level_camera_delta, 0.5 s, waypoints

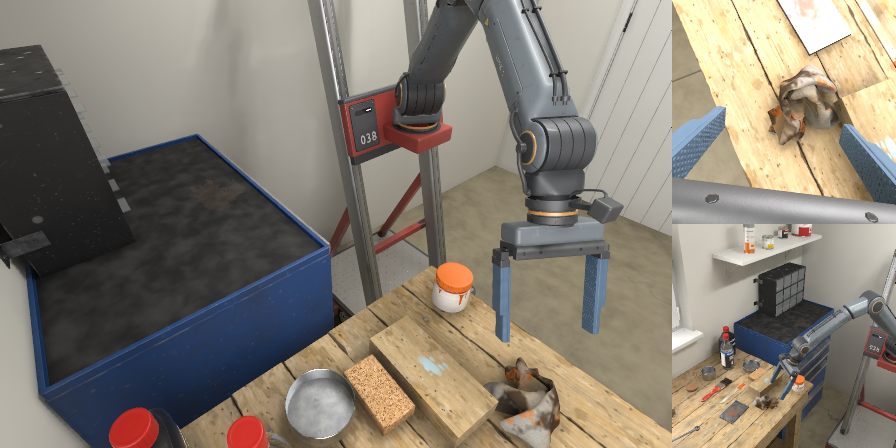R 311 475 350, 4 89 -45, -100 0 -9, 128. Camera 593, -2 61 80, 100 3 0

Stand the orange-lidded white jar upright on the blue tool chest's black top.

R430513685456511499500
